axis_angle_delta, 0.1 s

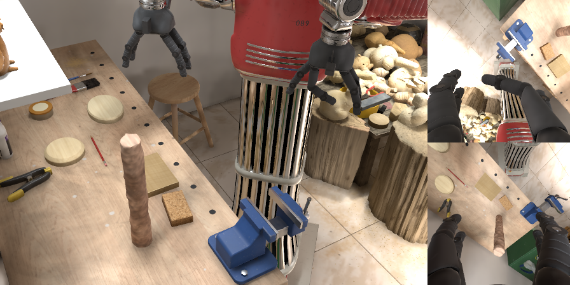R 494 -245 1331, 0 0 -100, 0 100 0, 126, tips 18 -74 147, 18 74 147, -18 74 147, -18 -74 147. L 519 161 1321, 0 0 -100, 0 -100 0, 39, tips 18 -19 129, 18 -74 147, -18 -74 147, -18 79 145. Camera 1477 168 1932, -75 -20 -62, -27 96 1

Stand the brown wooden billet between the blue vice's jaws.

right rotation: -0.30 -0.89 0.35 0.1
left position: 0.0 0.0 0.0; gripper: 2.9; thumb: 0.0 -1.1 -2.1; ring: 0.0 0.0 0.0
